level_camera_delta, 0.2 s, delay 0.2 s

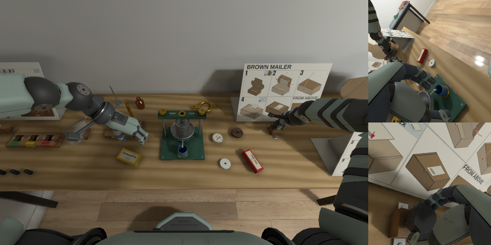R 472 624 439, 0 100 -1, 56 0 83, 48, tips 13 9 105, 20 69 106, 5 69 105, -8 34 52. L -168 445 249, 0 100 0, -100 0 10, 46, tips 12 -10 104, 20 -68 105, 5 -69 105, -8 -34 55. Base. Head 0 54. Camera 695, 0 81 59, 100 0 0

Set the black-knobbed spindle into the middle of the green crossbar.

R500463501500500500485t501513499i500493499m500493499r500500498 L500500500500500500499t500500500i500500500m500501500r500500500 E500499
